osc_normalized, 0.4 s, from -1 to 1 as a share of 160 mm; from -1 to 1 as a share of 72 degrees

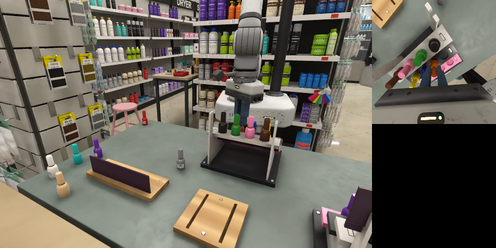R 464 1 136, 0 0 -100, -72 -70 0, 14. Base. Camera 1072 13 366, -88 -27 -38, -29 96 -1

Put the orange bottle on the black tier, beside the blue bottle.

[-0.003, -0.003, -0.026, 0.000, 0.000, 0.000, 1.00, 0.000, 0.000, 0.000]
